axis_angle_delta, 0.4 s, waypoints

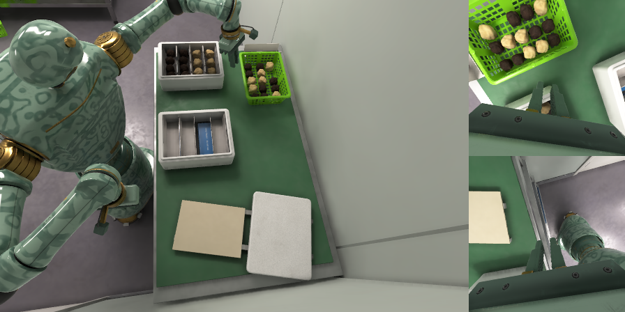R 426 -205 159, 1 0 -100, -87 -50 -1, 14. L 491 455 164, 20 -3 -98, -13 -99 0, 15. Base. Camera 720 -266 921, -8 41 -91, 92 38 9

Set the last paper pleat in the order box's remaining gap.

right position: 0.0 0.0 0.0
left position: 2.0 16.4 -0.2; rotation: 0.05 -0.23 0.97 23.7
base: 0.0 0.0 0.0
